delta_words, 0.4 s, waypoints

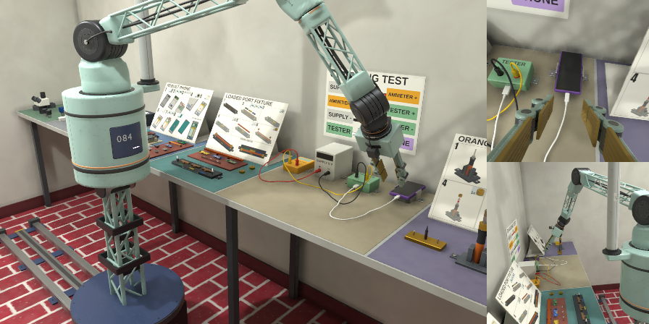R 504 545 1348, 42 82 40, 71 -1 -71, 56. Base. Camera 670, 0 34 94, 100 1 0

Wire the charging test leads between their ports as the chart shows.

R left 17 up 35 near 18 ccw 1 tipleft 1 open 4 B500500501
